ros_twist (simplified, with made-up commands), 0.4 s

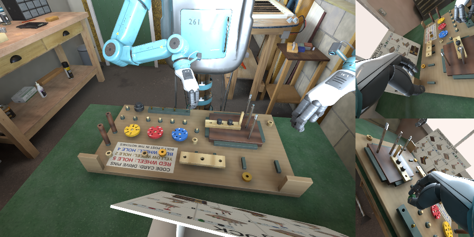R 366 -32 882, 5 2 -100, 91 40 6, 6, tips 15 37 124, 24 57 125, 5 59 124. L 546 277 986, 0 0 -100, -57 82 0, 42, tips 15 -18 125, 24 -75 126, 6 -75 125. Base. Camera 925 5 1306, -74 -12 -66, -14 99 -3

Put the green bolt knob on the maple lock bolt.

right_twist: {linear: {x: 0.101, y: 0.133, z: 0.012}, angular: {x: 0.00, y: -0.01, z: -0.11}}
right_gripper: {position: 0.000}
right_thumb: {thumb_x: -0.003, thumb_y: -0.003, thumb_z: 0.000}
right_index: {index_x: 0.000, index_y: 0.000, index_z: 0.000}
right_middle: {middle_x: 0.000, middle_y: 0.000, middle_z: 0.000}
left_twist: {linear: {x: 0.000, y: 0.000, z: 0.000}, angular: {x: 0.00, y: 0.00, z: 0.00}}
left_gripper: {position: 0.042}
left_thumb: {thumb_x: 0.000, thumb_y: 0.000, thumb_z: 0.000}
left_index: {index_x: 0.000, index_y: 0.000, index_z: 0.000}
left_middle: {middle_x: 0.000, middle_y: 0.000, middle_z: 0.000}
cmd_vel: {linear: {x: 0.000, y: 0.000}, angular: {z: 0.000}}
